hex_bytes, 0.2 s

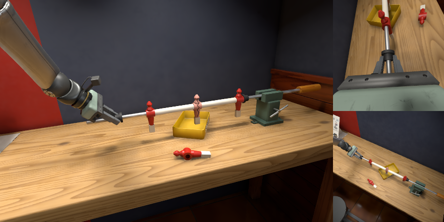R -204 258 653, 61 70 38, 24 29 -92, 24. Base. Camera 383, -2 35 94, 100 7 0

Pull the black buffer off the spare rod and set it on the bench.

64280265D800800800FFF800800800
